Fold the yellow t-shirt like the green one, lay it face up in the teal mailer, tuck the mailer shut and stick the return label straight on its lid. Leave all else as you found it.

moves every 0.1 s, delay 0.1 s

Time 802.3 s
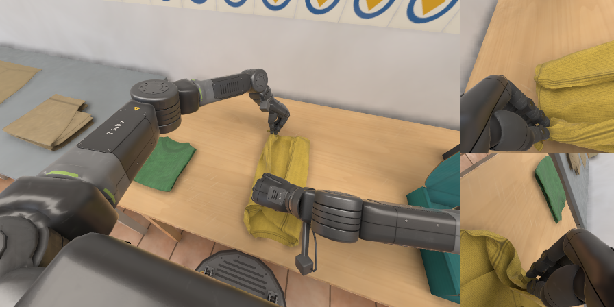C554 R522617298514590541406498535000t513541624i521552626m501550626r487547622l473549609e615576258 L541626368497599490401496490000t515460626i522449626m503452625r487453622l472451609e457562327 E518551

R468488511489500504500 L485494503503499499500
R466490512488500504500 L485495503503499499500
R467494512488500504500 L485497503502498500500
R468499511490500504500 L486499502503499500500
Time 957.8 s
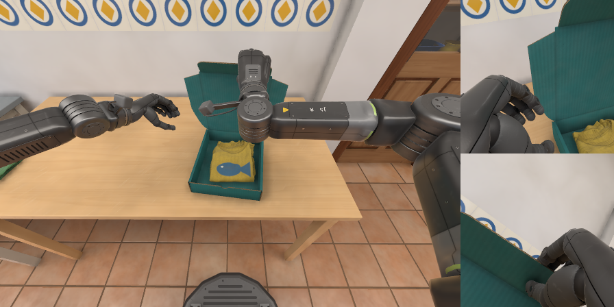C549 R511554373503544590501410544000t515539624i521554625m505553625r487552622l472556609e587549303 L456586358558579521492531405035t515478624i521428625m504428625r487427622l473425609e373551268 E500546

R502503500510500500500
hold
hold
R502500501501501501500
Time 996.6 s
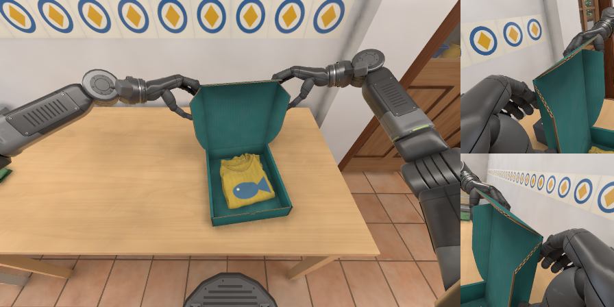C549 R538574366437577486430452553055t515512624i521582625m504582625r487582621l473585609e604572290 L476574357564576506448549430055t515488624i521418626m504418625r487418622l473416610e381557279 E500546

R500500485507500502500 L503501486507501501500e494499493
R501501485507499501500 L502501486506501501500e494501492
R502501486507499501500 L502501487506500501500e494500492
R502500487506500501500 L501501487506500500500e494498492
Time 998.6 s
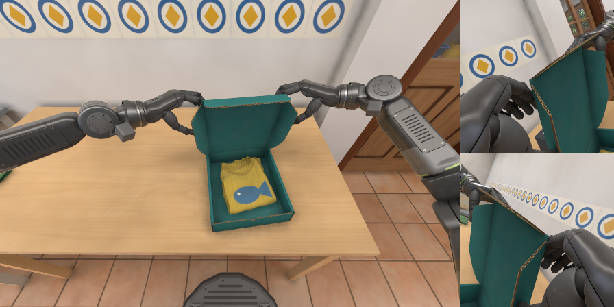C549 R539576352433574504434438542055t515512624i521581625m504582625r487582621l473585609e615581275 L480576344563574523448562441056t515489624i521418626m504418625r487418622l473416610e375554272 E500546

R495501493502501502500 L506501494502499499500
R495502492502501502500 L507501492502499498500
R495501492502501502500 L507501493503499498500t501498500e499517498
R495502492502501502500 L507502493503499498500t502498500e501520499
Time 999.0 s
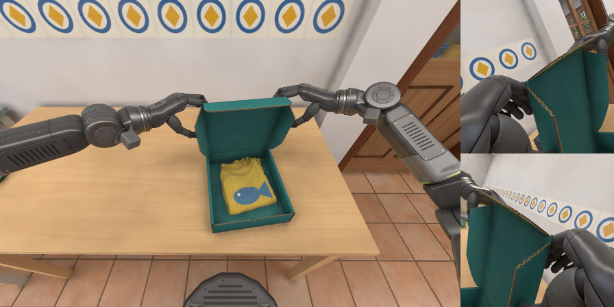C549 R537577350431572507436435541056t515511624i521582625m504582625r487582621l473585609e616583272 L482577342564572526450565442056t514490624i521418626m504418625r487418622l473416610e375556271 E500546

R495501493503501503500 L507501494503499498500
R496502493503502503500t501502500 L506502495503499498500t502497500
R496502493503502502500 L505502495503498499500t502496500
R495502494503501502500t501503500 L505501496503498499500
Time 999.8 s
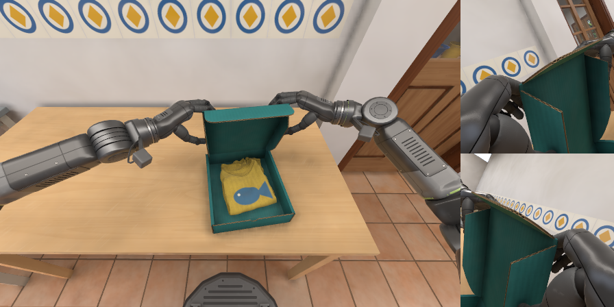C549 R534578346427567514442429539057t515510625i521582626m504582625r487582621l473585609e618587267 L486578339565568534455571446057t515491624i521418626m504418625r487418622l473416610e377571270 E500546

Rt500502500r500499500l500499500 Li500500499
Rt500506499i500498499m500499500r500495500l500494500 L501500501t501494500
Rt500507499i500497499m500498500 Lt500496499i500502500m500501500r500505500l500504500
Lt500493499i500504500m500502499r500506500l500506500
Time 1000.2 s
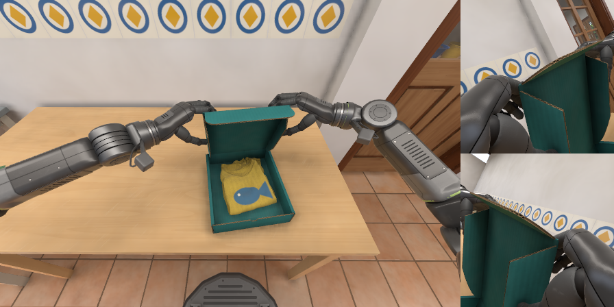C548 R534579346427567514442429539055t515511625i521581625m504581625r487579621l473580609e618587267 L486579339566567535455572446056t516489625i521419625m504418625r487418622l473416610e377571270 E500546

R498500498501500501500 L501500499t500494499
R499501495503500501500t500505500 L501501496503500500500t500492500i500504500m500503500r500504500l500503500
R499503492505500501500t500503500i500501500m500501500 L502503493505500500500t500494500
R500504489507500501500t500502500i500502500e504504488 L502504490506500501500t500496500i500501500m500501500
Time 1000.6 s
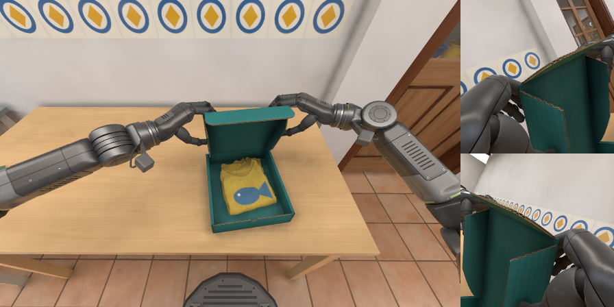C549 R534579345427567515442428538053t515512624i521580625m504580625r487577621l473579609e618588266 L486579338566567535455572447053t515489624i521422625m504420625r487424622l473422610e377572269 E500546

R500505488508500501500t500501500 L502505488508500501500t500497500i500499500m500499500
R500506487509500501500 L502507487509500501500t500498500
R500508486509500501500t500501500 L502508486509500501500
R501509485510500502500i500501500m500501500 L503509486510500502500t500498500
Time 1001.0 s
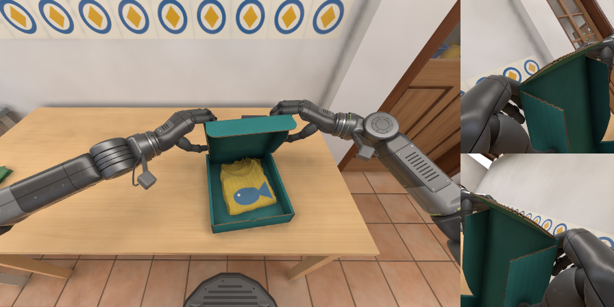C548 R534582340426563523443423529056t515510624i521581625m504581625r487577621l473579609e620591259 L487582333565563542454577456054t515490624i521421625m504421625r487425622l473423610e377581264 E500546

R501510485511500502500t500501500 L503510486511500502500
R501511485511500502500 L503511485511500501500t500499500
R501511486511500501500 L503511486511499501500
R501512486511500502500t500503500i501499500 L503512486511500501500
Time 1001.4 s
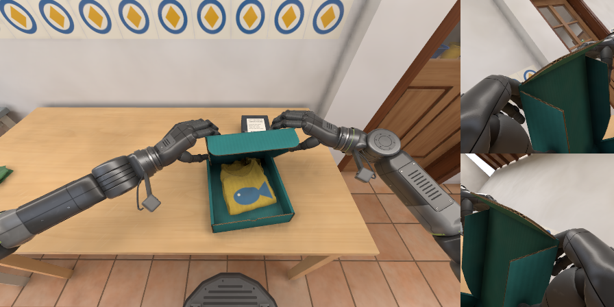C548 R535586335425558532445419518057t515510624i521582625m504582625r487577621l473579609e619598251 L488585328564558551452582467055t514491624i521421625m504421625r487425622l473423610e379591257 E500546

R501513486511500502500t500504500m500499500 L502513486511500501500
R500513487510499502500t500505500 L502514487511500502500i500499500
R500513488510499501500e492516483 L502514488511500502500
R500513489510500502500t500504500e491515483 L502514490510500501500
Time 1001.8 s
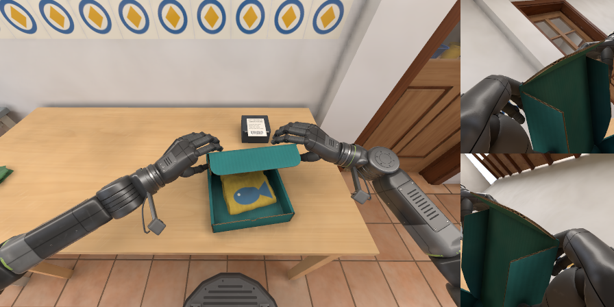C548 R536590329424551540447416506057t515510624i521582625m504581625r487577621l473579609e616605243 L488590322562551560450585480056t514491624i520420625m504421625r487425622l473423610e381600248 E500546

R500513490510500502500t500503500 L502513491509500501500
R500512491509500502500m500501500 L502512492509500501500
R500511492508500501500t501502500 L502512493508500501500
R500510494507500501500i499501500 L502511494507500501500
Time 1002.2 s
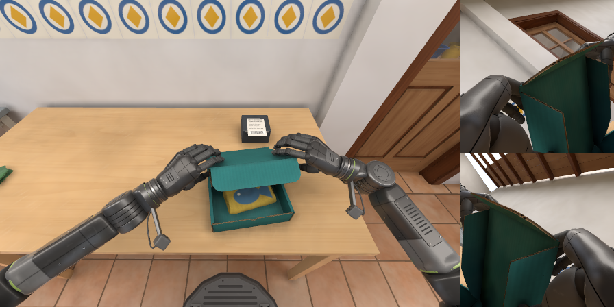C548 R536595326423544546448415495057t515510624i521582625m504581625r487577621l473579609e612610237 L489595319562544565449586491056t514492624i520420625m504421625r487425622l473423610e384606240 E500546

R500509495506500501500 L501509495506500501500
R499505498504500501500t501504500 L501505498
Rt501506500i500499500m500499500
Ri500498500
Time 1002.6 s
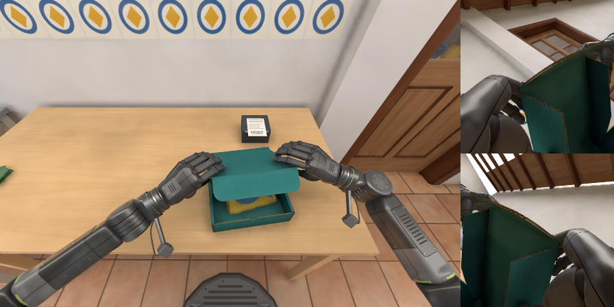C548 R537598324423540549449415489058t515509624i520583625m504582625r487577621l473579609e610612234 L489598317561540568448585496057t514492624i520420625m504421625r487425622l473423610e386608237 E500546

hold
R498500500t501505500 L500501501
R498502498501500500500t501504500i501500500 L499503500502500500500
R497504497503501500500t501503500m500501500 L498504499503501500500
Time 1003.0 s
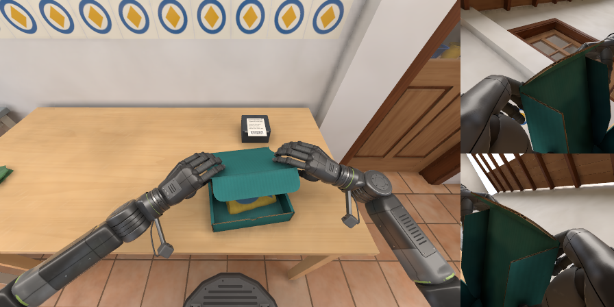C548 R537598323423540549448415489057t515510624i521581625m504581625r487577621l473579609e610612234 L489598316561540568448585497057t514492624i520420625m504421625r487425622l473423610e386608237 E500546

R495505495504501501500i500501500 L497505499504501500500
R494506494504502501500t501502500 L496506498504502500500
R494507493504502501500 L495507497504502500500t502497500
R494508492505502501500t502505500 L495508497505502500500
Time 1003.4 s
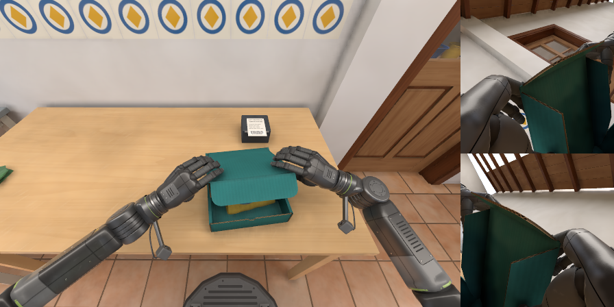C548 R535601321424537553449415486058t514509624i521582625m504582625r487577621l473579609e607615230 L488600315563536569448585503057t514492624i520420625m504421625r487425622l473423610e386608234 E500546

R493508491506502501500t502506500i500499500m500499500 L494508498505502500500
R492508491506502501500 L494508498505503500500
R492509491505503501500 L493509498505503500500
R491509491505503501500e490506486 L493509498506503500500t501497500
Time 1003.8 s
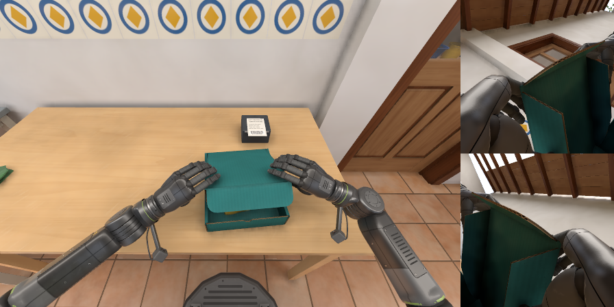C548 R533604317426532559449416481057t514509624i520582625m504581625r487577621l473579609e602618224 L485604314565532569448584511057t514492624i520420625m504421625r487425622l473423610e385608231 E500546

R491508492505503500500t502505500e490506487 L493509498505503500500
R491508492505502500500t502504500e488507488 L493508498505503500500
R491508493505502501500t502503500i500500501m500501500e486507488 L492508499505503500500
R491507493505503501500 L492508499505503500500
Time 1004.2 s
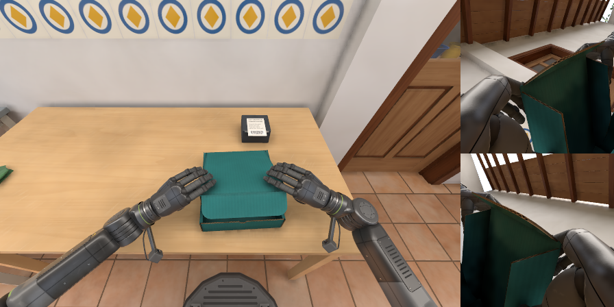C548 R530607314428528564448418477058t514509624i520582625m504581625r487577621l473579609e598621219 L482607312568527568448583519057t513492624i520420625m504421625r487425622l473423610e385608229 E500546

R491507494504503500500 L493507500504502500500
R492506494504502500500t502505500 L493506500503502500500i500499500m500498500r500492500l500493500
R493506495504501500500t502509500i500499499m500499500 L494505501503502500500
R494505497503501501500 L495505501503502500500
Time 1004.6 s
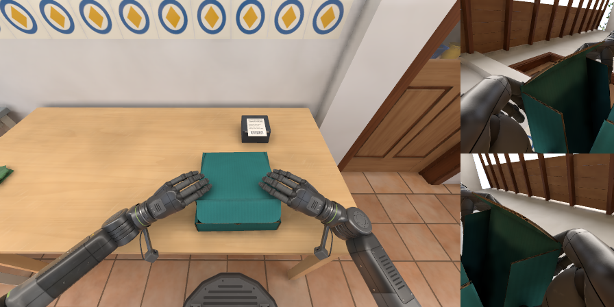C548 R527609312431524568447419475058t514508624i520582626m504581625r487577621l473579609e594622215 L480610311570524567448582525058t513492624i521419625m504419625r487419622l473417610e385607229 E500546

R496503499t503508500i500499500
Rt502506500 L499501502t502496500
Rt502504500
Ri500501500m500501500
Rt502503500 Lt502496500
R502500501t501503500 L498499502
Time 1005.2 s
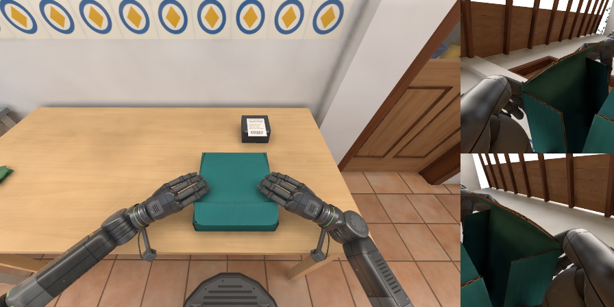C548 R527610311431523569447419474058t514509624i520582625m504581625r487577621l473579609e592623214 L479610311571523566448581527057t514491624i520419625m504419625r487418622l473416610e384607229 E500546

R504499501 L495499502
R506499501t502505500i500499500 L494498502e500500496
R507498501t502506500i500498500m500499500 L493497502t500498501i501499501e499500496
R506496501 L494496501e498498498
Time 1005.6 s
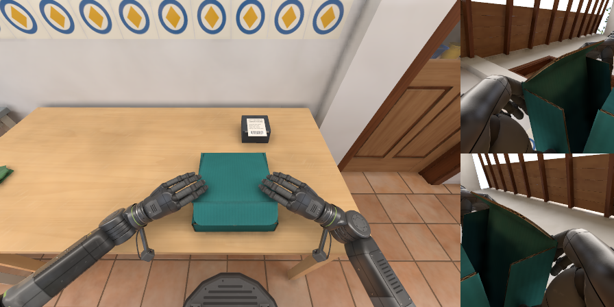C548 R529610311431523568447419474057t515510624i520582625m504582625r487577621l473579609e593622213 L477610312571523567449581527055t515489624i521419625m504419625r487418622l473416610e384606228 E500546

Rt500504500i501498500m500498500r500498500l500499500 L496497501m500499500e497497499
R502498501t499498500i501501500m500501500r500505500l500505500 Le499498500
Lt500501500
Ri500501500l500505500
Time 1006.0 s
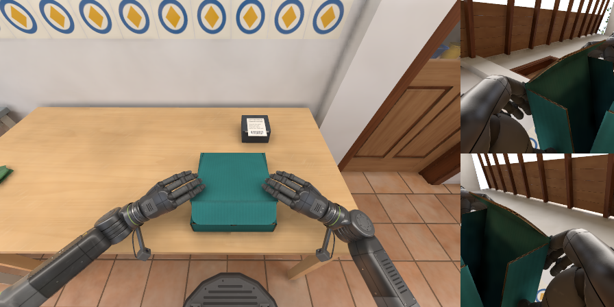C548 R530608311431523568448419474053t516513624i521581625m504581625r487579621l472581610e594622213 L476609312571523567449581527055t515488625i521418626m504418625r487418622l473416610e383606228 E500546

hold
R500497502499500500500t500496500i500504500m500505500r500505500l500505500 L499497501499500501500
R500493503497500499500t500493500i500508500m500508500r500508500l500507499 L497491501498500503500
R500489504495501499500 L495486502496500505500
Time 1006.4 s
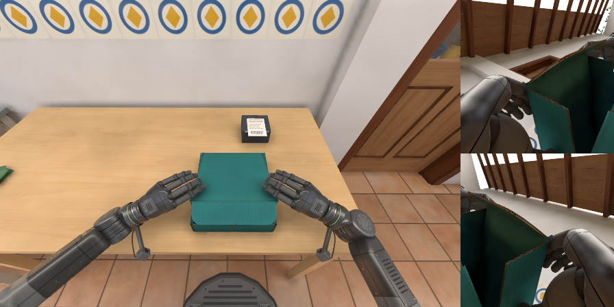C548 R530607311431524568447419475063t515508624i521586625m504586625r487587621l472589609e595622214 L475608312571525566447581526055t515488625i521418626m504418625r487418622l473416610e382604228 E500546

R500487505493501498500 L495484502495500506500
R500486506492500498500t500498500 L495485502494501506500
R500485506492500498500 L497487502494501507500
R499486505492501498500 L498489502494500508500
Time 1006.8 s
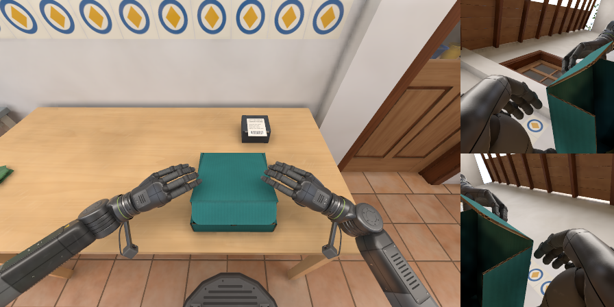C548 R530602313432533565445418484070t515504624i521590625m504589625r487590621l472591608e602618218 L473602312568536563440577520055t515488625i521418626m504418625r487418622l473416610e374594232 E500546

R499487503491502498500 L500491503494500508500
R499488502491501498500 L501492505493501508500
R498488502491501498500e528477514 L502493509493501509500
R496489503490501497500e530472518 L502493512492500509500
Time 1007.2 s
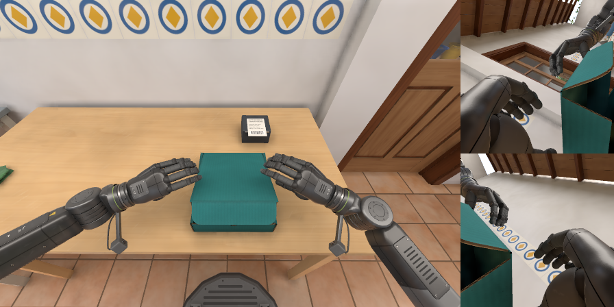C548 R529597314434544561442419496071t515504624i521590625m504589625r487590621l472591608e612610222 L473599314564550559431571514055t515488625i521418626m504418625r487418622l473416610e369582239 E500546

R495489503489501497500e530468522 L502494514492500509500
R494489503489501497500e528465524 L502494515492500510500
R493490502489501498500e527461527 L502494517492500510500e499474528
R493491502490501498500 L502494518492501509500e502478527
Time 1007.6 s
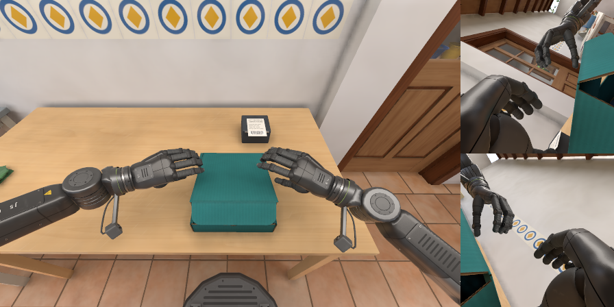C548 R526594314437556554439422510071t515504624i521590625m504590625r487590621l472591608e625595232 L473598319555565552422562506055t515488625i521418626m504418625r487418622l473416610e368570250 E500546

R493493502490501498500 L502496518492501509500e504481526
R493493502491501497500 L502495518493500509500
R494495501492501497500e511460525 L502497515494500507500
R495496501493501498500e506471519 L502498512495500506500
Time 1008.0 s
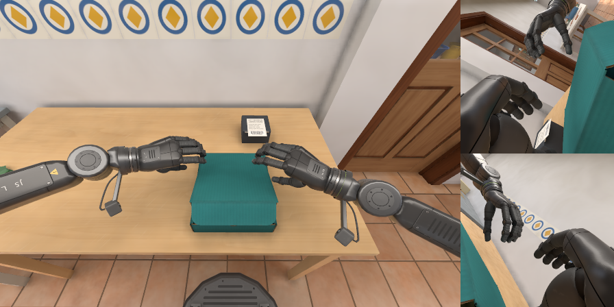C548 R524592315441565548436426520071t515504624i521590625m504590625r487590621l472591608e632577244 L474597326548576545415553501055t515488625i521418626m504418625r487418622l473416610e370563260 E500546

R494496500493500500500e502484514 L501498510495500505500
R495496499494500499500 L501497509496500505500
R494497499493500499500 L502499510495500506500
R492497499491501498500 L505499515494500508500
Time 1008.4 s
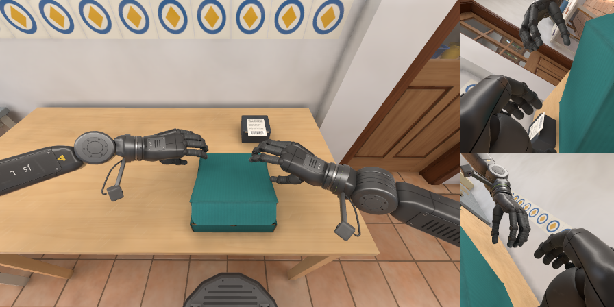C548 R522591314442570542435429527071t515504624i521590625m504590625r487590621l472591608e632575248 L475597330541582539411546498055t515488625i521418626m504418625r487418622l473416610e372559266 E500546

R489496499489501497500 L508500521492500510500
R486496498488502497500 L511502526491501511500
R484496496488502497500 L513504528491501511500
R483496493488501497500 L514505528491500511500
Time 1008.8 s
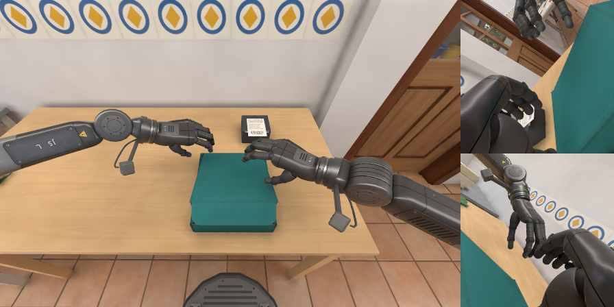C548 R516590313446578530433438540071t515504624i521590625m504590625r487590621l472591608e626583254 L478598339529592528405531494055t515488625i521418626m504418625r487418622l473416610e381554280 E500546

R482496492488501497500 L515506527492500511500
R481497490488501497500 L517507527492500511500
R481497489488501497500 L517509526491500511500
R482497489488501497500 L516509525492500511500
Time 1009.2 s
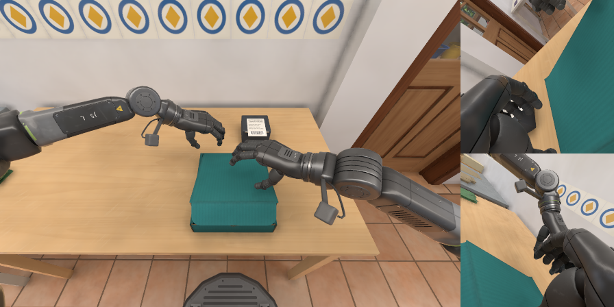C548 R509589309449585517431449551071t515504624i521590625m504590625r487590621l472591608e619589263 L485602350513598515402515491055t515488625i521418626m504418625r487418622l473416610e395551294 E500546

R481498489488501497500 L516510523493501510500
R481499489490501497500 L514510519494501508500
R481500488492501498500 L512512517495500506500
R479502487494501498500 L510515515498500504500
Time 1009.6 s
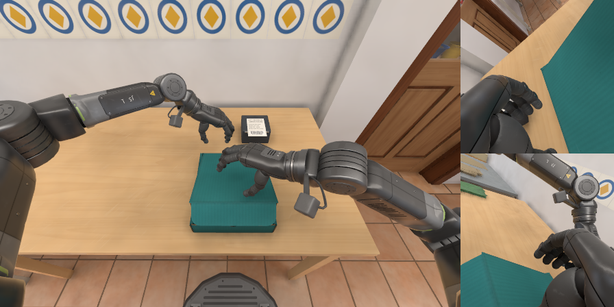C549 R502589305453588505430459559071t515504624i521590625m504590625r487590621l472591608e612591271 L490606358502600506400503492055t515488625i521418626m504418625r487418622l473416610e408550301 E500546

R479504486494500498500 L510518514
R481506486494500499500 L508520511
R484508486495500499500 L507520508
R489508487496500499500 L504520503
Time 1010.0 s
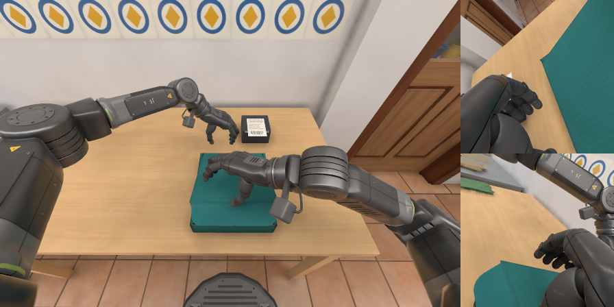C549 R493592298455589497430466563071t515504624i521590625m504590625r487590621l472591608e601596278 L494616364500600505400500492055t515488625i521418626m504418625r487418622l473416610e419556305 E500546

R493509488 L503519499
R497511490 L501518496
R498513491 L501516495
R499513492 L500514494
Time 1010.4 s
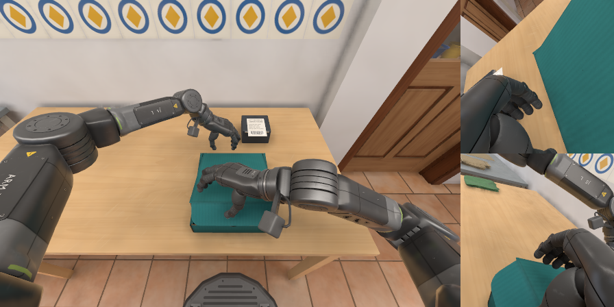C548 R491597294455589495430468563071t515504624i521590625m504590625r487590621l472591608e599600276 L495624363500600505400500492055t515488625i521418626m504418625r487418622l473416610e420560306 E500546

R499511493 L499511493
R499506496 L499505495
L500501497
hold
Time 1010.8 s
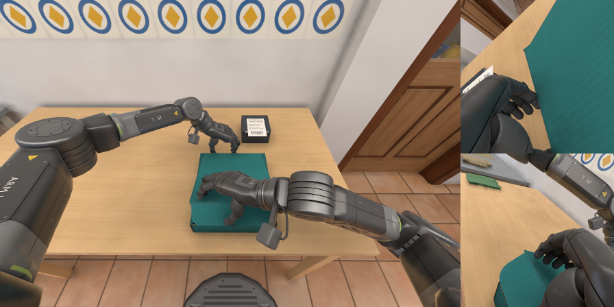C548 R491600293455589495430468563071t515504624i521590625m504590625r487590621l472591608e600602274 L495627362500600505400500492055t515489625i521418626m504418625r487418622l473416610e419561305 E500546

hold
R500499499
Lt500500499
R500500500
R500501502499500499500
R500502504 Li499500499
R499502505499500499500
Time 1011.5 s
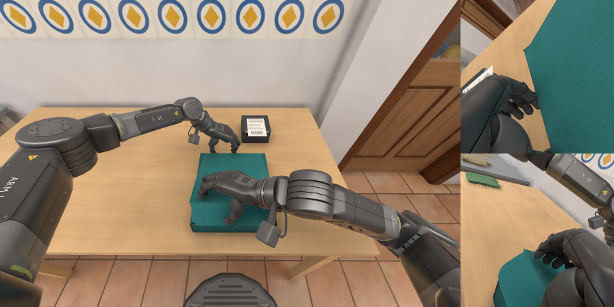C548 R491601294456590495429469564071t515504624i521590625m504590625r487590621l472591608e600601274 L495627362500600505400500492055t515488624i521418626m504418625r487418622l473416610e419561305 E500546

R499503505500500498500
R499503505500500498500
R500504506 Lt500500501
R500505506501500499500
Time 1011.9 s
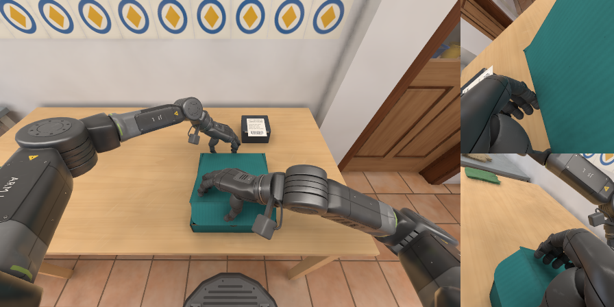C548 R491603297458590494429471564072t517503624i521590625m504590625r487590621l472591608e599601275 L495627362500600505400500492055t515489624i520418625m504418625r487418622l473416610e419561305 E500546

R500506506t498501500
R499506505501499499500 Lt501499500
R499507505502499499500t497502500
R499506504503500499500
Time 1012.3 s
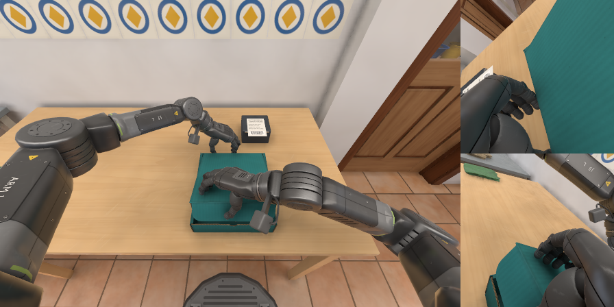C548 R491605299459591495428471563072t517503624i521590625m504590625r487590621l472591608e599601275 L495627362500600505400500492055t514488625i520418625m504418625r487418622l473416610e419561305 E500546

R500507503t496502501
R500507502502500500500t496503501
R500506502503500500500 Lt502500500
R500505502t497502500i500499500r500498500l500498501
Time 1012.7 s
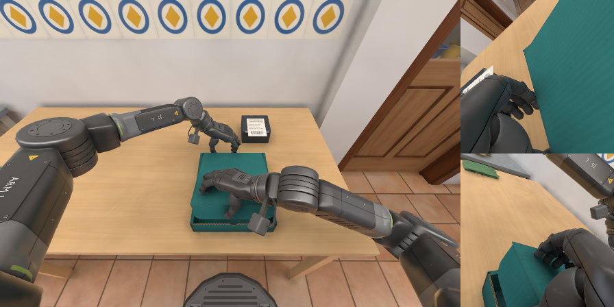C548 R491608300460592498428470562073t517502625i521590625m504590625r487590621l472591608e600602274 L495627362500600505400500492055t514488624i520418625m504418625r487418622l473416610e419562305 E500546

R500503501502500499500t498507500i500496500m500498500r500494500l500495501 Li501500501
Rt498512500i500494500m500497500 Lt503500500
Rt498515500i500493500m500496500
Rt498512500i500496500
